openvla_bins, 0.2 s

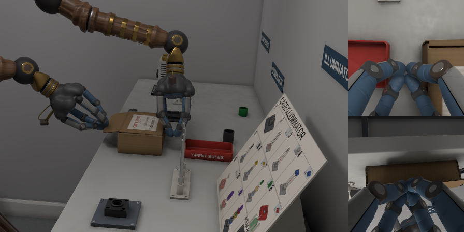R -230 24 1441, 76 56 34, 40 -81 43, 0, tips 0 -7 179, 11 0 181, 1 9 180, -10 2 180. L -2 48 1418, -3 99 -10, -75 -9 -66, 7, tips 0 13 179, 13 0 179, 1 -14 179, -11 -2 178. Base. Camera 565, 5 -95 -32

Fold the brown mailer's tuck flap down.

131 137 131 127 133 111 0 128 128 128 128 128 128 128 128 128 128 128 128 128 128 128 128 128 128 8 128 128 128 128 128 128 128 128 128 127 129 128 128 128 128
